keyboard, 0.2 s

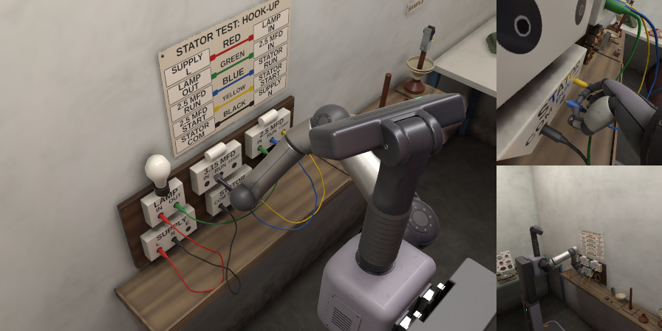R -41 1089 968, -45 85 28, 72 16 68, 1, tips 14 29 91, 17 48 92, 6 38 53, -9 37 47. Base. Camera 1181, -1 70 72, 100 1 0

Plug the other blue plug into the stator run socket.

> a2 r1 w2 i3 e2 j3 x1 thumb 1 7 -5 index 2 -5 -6 ring 0 -1 0
